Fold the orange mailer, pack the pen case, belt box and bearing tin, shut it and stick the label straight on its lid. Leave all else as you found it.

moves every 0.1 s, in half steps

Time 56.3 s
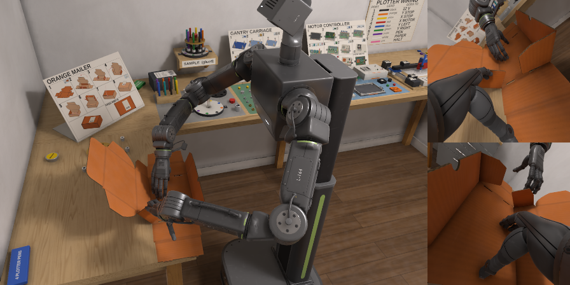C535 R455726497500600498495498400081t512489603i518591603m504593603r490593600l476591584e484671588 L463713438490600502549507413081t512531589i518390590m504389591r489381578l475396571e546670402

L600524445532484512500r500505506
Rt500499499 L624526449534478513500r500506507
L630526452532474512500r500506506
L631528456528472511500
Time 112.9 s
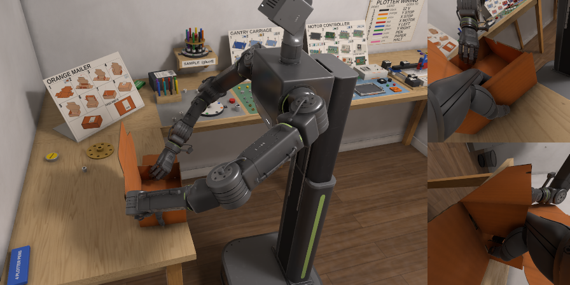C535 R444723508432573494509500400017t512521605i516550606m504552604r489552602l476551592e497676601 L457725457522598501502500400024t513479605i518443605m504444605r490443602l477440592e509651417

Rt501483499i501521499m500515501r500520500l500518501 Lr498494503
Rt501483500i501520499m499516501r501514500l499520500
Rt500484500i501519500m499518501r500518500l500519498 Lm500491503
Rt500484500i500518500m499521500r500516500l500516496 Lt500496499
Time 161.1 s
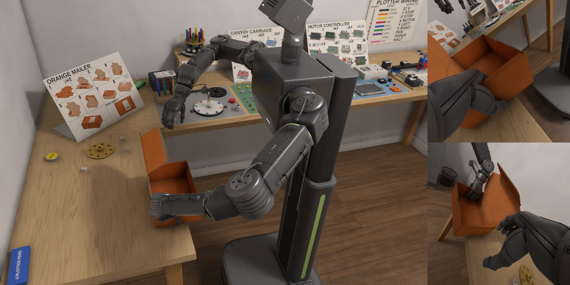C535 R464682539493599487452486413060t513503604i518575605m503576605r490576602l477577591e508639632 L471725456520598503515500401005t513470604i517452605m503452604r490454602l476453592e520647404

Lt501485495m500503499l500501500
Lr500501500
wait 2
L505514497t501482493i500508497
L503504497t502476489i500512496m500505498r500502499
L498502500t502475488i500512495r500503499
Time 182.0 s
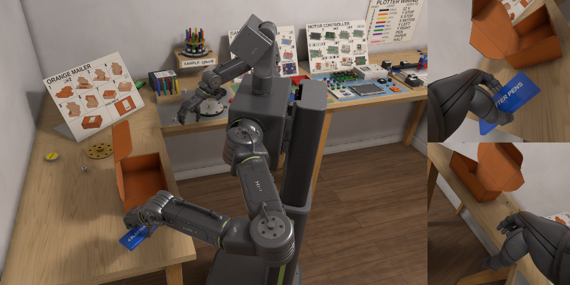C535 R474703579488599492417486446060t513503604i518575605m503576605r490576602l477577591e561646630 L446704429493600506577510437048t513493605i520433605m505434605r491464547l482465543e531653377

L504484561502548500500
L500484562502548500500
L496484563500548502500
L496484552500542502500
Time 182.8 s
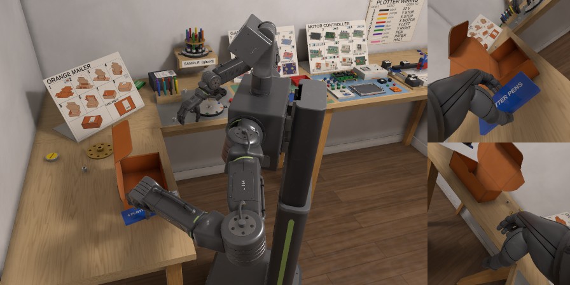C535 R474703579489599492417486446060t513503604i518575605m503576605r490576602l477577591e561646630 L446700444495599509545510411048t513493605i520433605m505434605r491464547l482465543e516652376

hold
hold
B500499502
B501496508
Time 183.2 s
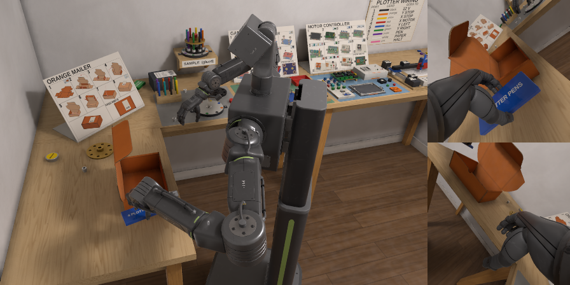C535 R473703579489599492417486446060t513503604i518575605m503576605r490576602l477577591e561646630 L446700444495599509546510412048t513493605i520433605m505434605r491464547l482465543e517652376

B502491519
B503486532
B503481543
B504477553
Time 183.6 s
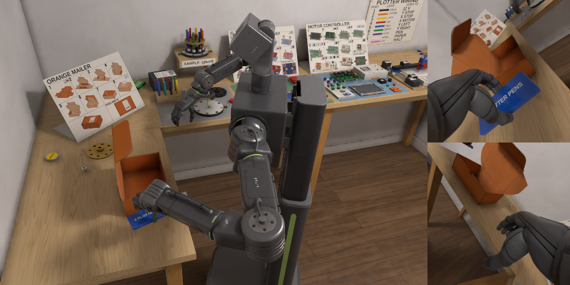C535 R466703577489599491423486438060t513503604i518575605m503576605r490576602l477577591e550646635 L452700440494599509554510417048t513493605i520433605m505434605r491464547l482465543e527652379

L503498504 B506473561
B507469569
B508467575
B508465580
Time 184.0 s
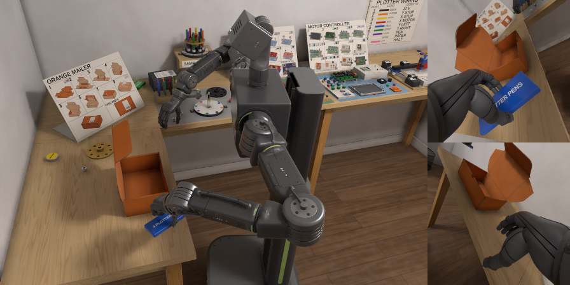C535 R452703572491599489437486423060t513503604i518575605m503576605r490576602l477577591e524646646 L466700435492599507570510429048t513493605i520433605m505434605r491464547l482465543e551652389

B509464582
B508464582
B509465581
B508466578
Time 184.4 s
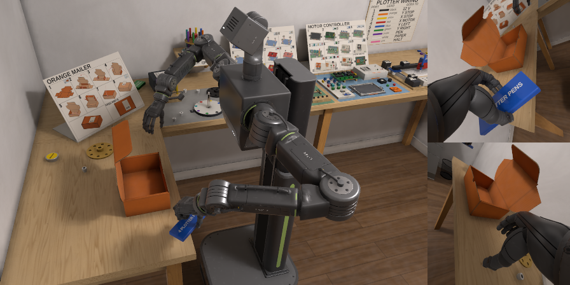C535 R437703563494599487457486411060t513503604i518575605m503576605r490576602l477577591e490646651 L483700433491599505585510448048t513493605i520433605m505434605r491464547l482465543e576652408

B508467574
B506470567
B506474559
B504478550
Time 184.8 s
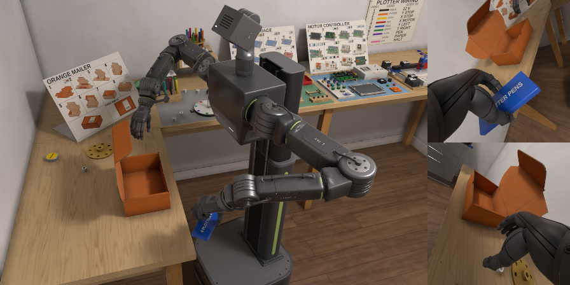C535 R427703553497599486474486404060t513503604i518575605m503576605r490576602l477577591e461646649 L496700434490599503593510464048t513493605i520433605m505434605r491464547l482465543e593652428

B504483540
B502488529
B501493516
hold
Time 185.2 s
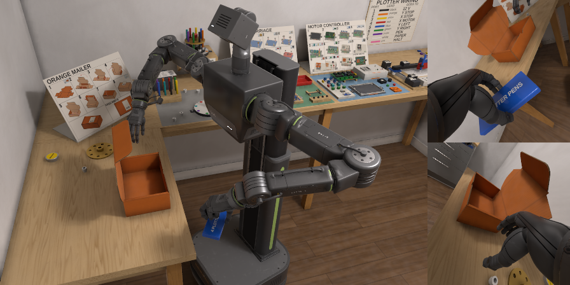C535 R424704548498599486481486403060t513503604i518575605m503576605r490576602l477577591e448646646 L502700435490599503595510471048t513493605i520433605m505434605r491464547l482465543e600652438

hold
hold
hold
hold
hold
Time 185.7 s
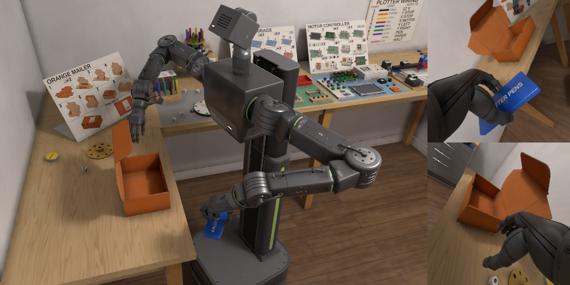C535 R424703548498599486481486403060t513503604i518575605m503576605r490576602l477577591e448646646 L502700435490599503595510471048t513493605i520433605m505434605r491464547l482465543e600652438

hold
hold
L473500530497516501500
L443500559497532501500
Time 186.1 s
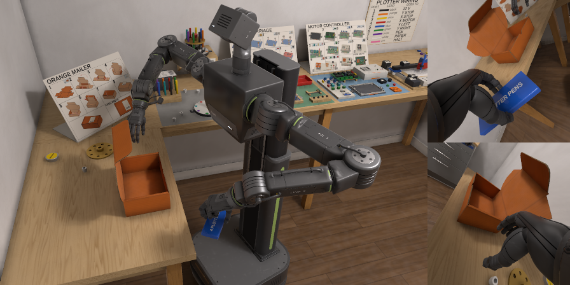C535 R424703548498599486481486403060t513503604i518575605m503576605r490576602l477577591e448646646 L500700437490599503594510467048t513493605i520433605m505434605r491464547l482465543e599651437

L418500583496542500500
L411500588496542500500
L410500589494538501500
L411502591496532502500
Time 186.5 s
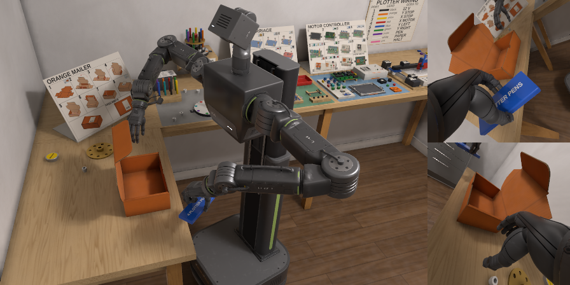C535 R424703548498599486481486403060t513503604i518575605m503576605r490576602l477577591e448646647 L484700451491600502583508445048t513493605i520433605m505434605r491464547l482465543e581648424

L413500592499524502500
Re501500498 L413500592499516502500e358480462
L411500590500506500500e354478473
L410500589500496500500e353480485
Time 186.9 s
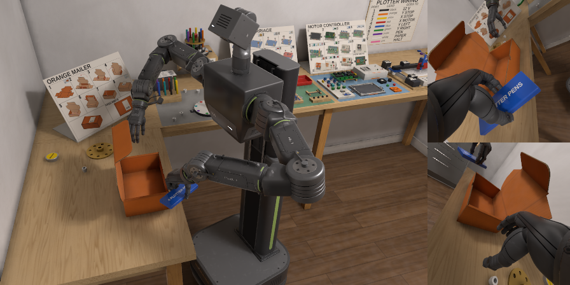C535 R424703548498599486481486403060t513503604i518575605m503576605r490576602l477577591e448645647 L469701467492600502578508438048t513493605i520433605m505434605r491464547l482465543e557645417

L410502589500484500500e353486496
L408500588502476501500
L409500587503466502500
L410502582504458500500
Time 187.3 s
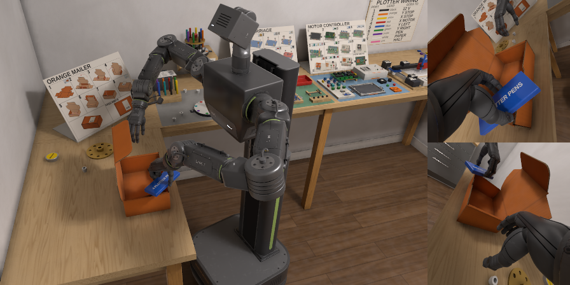C535 R424703549498599486481486403060t513503604i518575605m503576605r490576602l477577591e448645647 L453701482493600501586507449048t513493605i520433605m505434605r491464547l482465543e532644417

L412502574504454500500
L418502566502452501500
L422502559502450501500
L430502550502452501500e401518555
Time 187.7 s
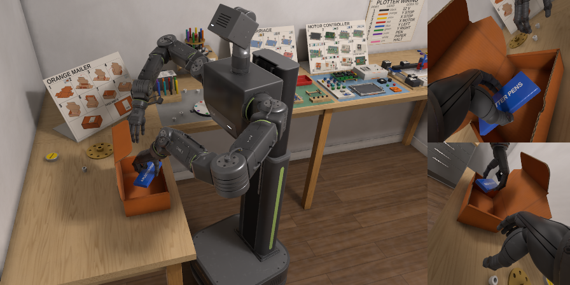C535 R424703549498599486481486403060t513503604i518575605m503576605r490576602l477577591e448645647 L439702493494600501597506475048t513493605i520433605m505434605r491464547l482465543e511649425

L452500534503466502500
L476500515
hold
hold
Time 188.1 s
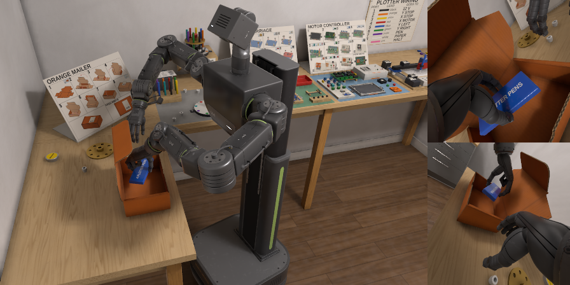C535 R424703549498599486481486403060t513503604i518575605m503576605r490576602l477577591e449645647 L434702497493600501599507486048t513493605i520433605m505434605r491464547l482465543e503650430

L504498498
hold
hold
L504498498
L505498496
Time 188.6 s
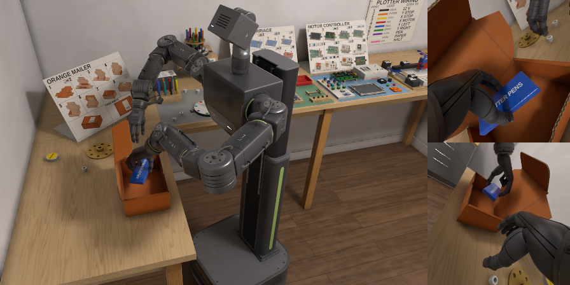C535 R424703549498599486481486403060t513503604i518575605m503576605r490576602l477577591e449645647 L434702496493600501599507486048t513493605i520433605m505434605r491464547l482465543e503650430

hold
hold
hold
L503538499498498499500
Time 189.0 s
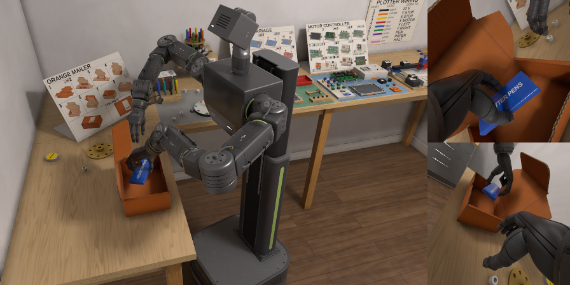C535 R424703549498599486481486403060t513503604i518575605m503576605r490576602l477577591e449645647 L434703496493600501599507486048t513493605i520433605m505434605r491464547l482465543e503650430

L503576499
L504608500500498500500
L503608499e499566513
L504584500
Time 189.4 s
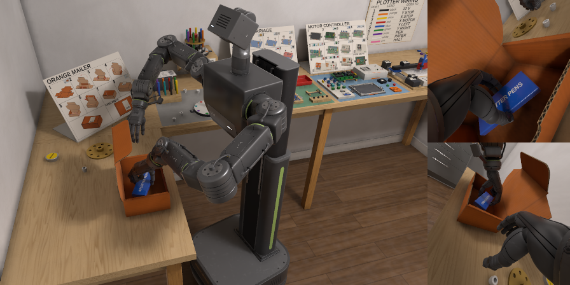C535 R424703549498599486481486403060t513503604i518575605m503576605r490576602l477577591e448645647 L434720496493600501599507487048t513493605i520433605m505434605r491464547l482465543e503660431

L504554500
L504526500
hold
hold
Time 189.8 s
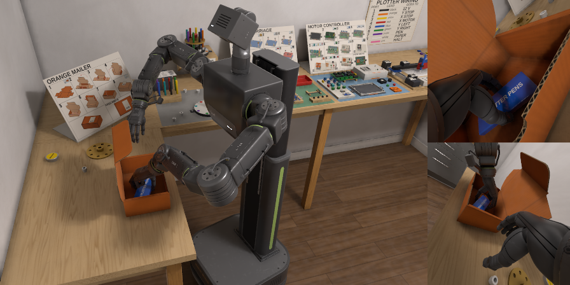C535 R424703549498599486481486403060t513503604i518575605m503576605r490576602l477577591e449645647 L435725496493600501599507487050t513495605i520433605m505433605r491464547l482465543e503664432

hold
Lt500492500i500503500m500505499
Lt500501500i500501500m500501500
Li500499500m500499500
Lt500501500i500498500m500498500
Lt500501500i500497500m500497500
Lt500502500i500497500m500497500
Lt500508500i500490500m500490500r500501503l500501502
Li500490500m500490500l501502503
Lr500501506l500501503
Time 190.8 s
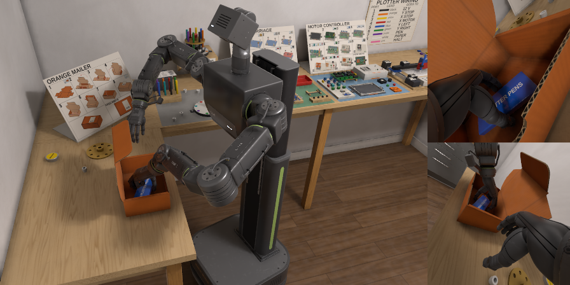C535 R424703549498599486481486403060t513503604i518575605m503576605r490576602l477577591e448645647 L435725496493600501599507487066t513502605i520423606m505424606r491465549l482466544e503664432

Lt500501500r500500504
Lt500499500r500500502l500500501
Lt500498500r500500502l500500501
Lt500498500
Ll500500501
Lr500500502l501500501
Ll501500501
Ll500500501 E492500
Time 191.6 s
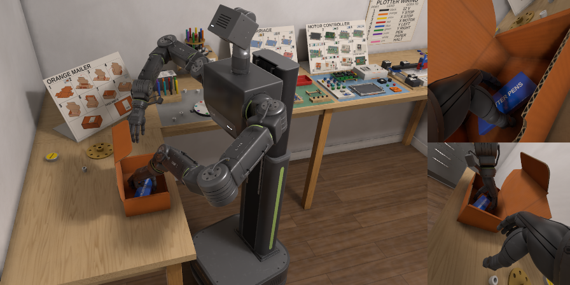C535 R424703549498599486481486403060t513503604i518575605m503576605r490576602l477577591e448645647 L435725496493600501599507487068t513501605i520420605m505421605r491466555l482467548e503664432

Lr500501501l500500501 E469498
Ll500500501 E436495
E402492
E377490
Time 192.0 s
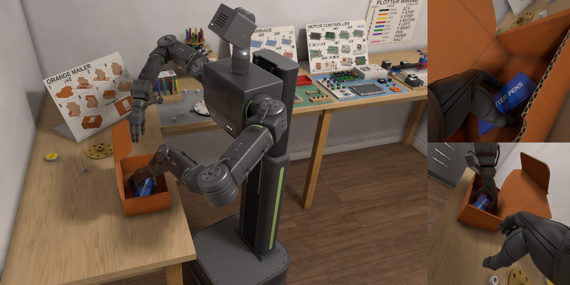C535 R424703549498599486481486403060t513503604i518575605m503576605r490576602l477577591e448645647 L435725496493600501599507487068t513501605i520420605m505421605r491466556l482467549e503664432

Ll500500501 E366490
E373490
E396492
E432494
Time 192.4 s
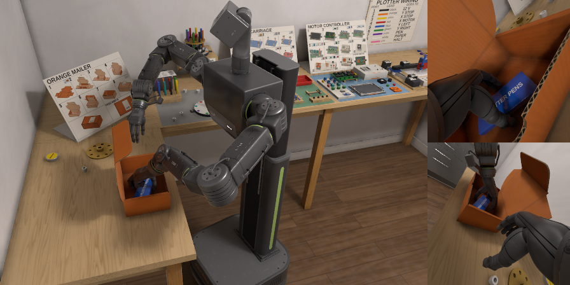C535 R424703549498599486481486403060t513503604i518575605m503576605r490576602l477577591e448645647 L435725496493600501599507487068t513501605i520420605m505421605r491467556l482467550e503664432

Ll501501500
hold
hold
hold
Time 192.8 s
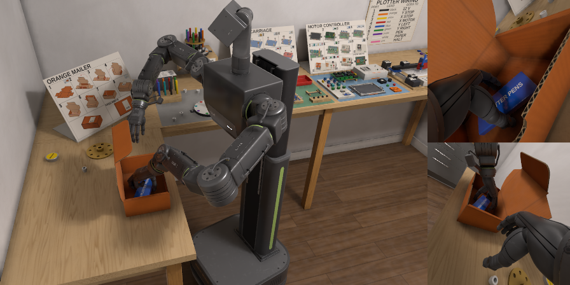C535 R424703549498599486481486403060t513503604i518575605m503576605r490576602l477577591e448645647 L435725496493600501599507487068t513501605i520420605m505421605r491467556l482467550e503664432

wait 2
Rl500499501
Rt500499500i500502500
Rt500496501i500506501m501504501r500490498l500496501
Rt500491500i501510500m501508501r500471488l503477501
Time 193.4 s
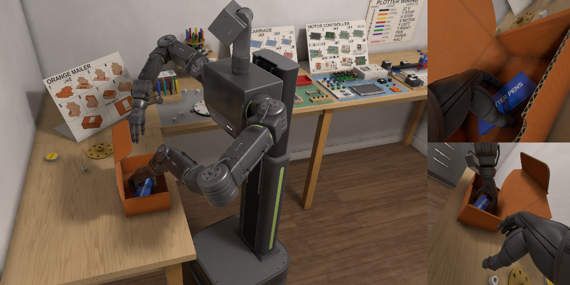C535 R424703549498599486481486403066t513500605i518580606m503578606r490570601l478573592e448645647 L435725496493600501599507487068t513501605i520420605m505421605r491467556l482467550e503664432

Rt500489499i502510499m502512500r501460468l505459485
Rt500491498i502508498m502510499r502469458l505461465
Ri501504499r501486469l501479462
Ri500502500l500497474
